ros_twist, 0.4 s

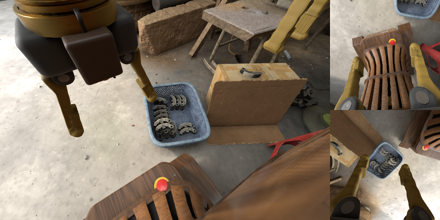R 242 -365 540, -1 -1 -100, -3 100 0, 67. L 294 -50 492, 0 0 -100, 0 -100 0, 100. Camera 144 -40 660, 50 -33 -80, -54 -84 1

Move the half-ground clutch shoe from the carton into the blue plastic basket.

right_twist: {linear: {x: 0.086, y: -0.167, z: -0.107}, angular: {x: -0.09, y: 0.20, z: 0.58}}
right_gripper: {position: 0.053}
left_twist: {linear: {x: -0.001, y: -0.001, z: 0.001}, angular: {x: 0.00, y: 0.00, z: 0.00}}
left_gripper: {position: 0.100}
